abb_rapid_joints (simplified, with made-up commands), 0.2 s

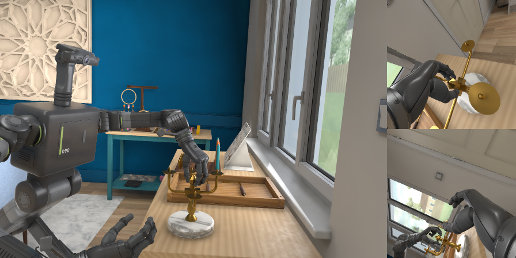R joints 64 59 -87 74 -129 -57 -51, 583 -279 168, 11 90 42, 99 -15 5, 50, tips 15 14 125, 24 79 125, 6 79 125, -10 40 66, -21 39 59. L joints 103 29 -88 93 67 -68 49, 593 57 175, -1 0 -100, -94 33 1, 28, tips 16 -25 124, 25 -67 125, 6 -68 126, -10 -43 56, -22 -41 51. Torso joints 196. Base. Camera 939 -850 499, -36 92 -14, 93 37 5
T_ROB_R: MoveAbsJ [64.0,59.0,-87.1,74.5,-128.6,-56.8,-51.4], v10, fine, tool0;
T_ROB_R: g_MoveTo 50.2;
T_ROB_R: Set_thumb [14.8,14.0,124.6];
T_ROB_R: Set_index [23.5,79.3,125.2];
T_ROB_R: Set_middle [6.0,79.0,125.3];
T_ROB_R: Set_ring [-9.8,40.2,65.7];
T_ROB_R: Set_little [-21.3,38.6,59.2];
T_ROB_L: MoveAbsJ [102.6,29.4,-88.5,92.6,67.3,-67.7,48.8], v10, fine, tool0;
T_ROB_L: g_MoveTo 27.9;
T_ROB_L: Set_thumb [16.2,-24.8,124.1];
T_ROB_L: Set_index [24.9,-67.0,125.4];
T_ROB_L: Set_middle [5.9,-68.4,125.6];
T_ROB_L: Set_ring [-10.1,-42.9,56.0];
T_ROB_L: Set_little [-21.7,-41.3,51.0];
Set_torso [196.0];
Set_base [0.0,0.0,0.0];

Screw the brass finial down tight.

T_ROB_R: g_MoveTo 50.0;
T_ROB_R: Set_thumb [14.8,14.1,124.6];
T_ROB_R: Set_index [23.5,79.4,125.2];
T_ROB_R: Set_middle [6.0,78.9,125.3];
T_ROB_R: Set_ring [-9.8,41.0,65.3];
T_ROB_R: Set_little [-21.0,38.6,59.2];
T_ROB_L: MoveAbsJ [104.1,22.4,-90.1,91.1,59.5,-84.5,79.3], v150, fine, tool0;
T_ROB_L: g_MoveTo 29.0;
T_ROB_L: Set_thumb [16.3,-25.4,124.0];
T_ROB_L: Set_index [24.9,-68.8,125.4];
T_ROB_L: Set_middle [5.9,-70.0,125.6];
T_ROB_L: Set_ring [-10.1,-42.1,57.8];
T_ROB_L: Set_little [-20.9,-41.3,51.1];
Set_base [-0.1,0.2,0.0];
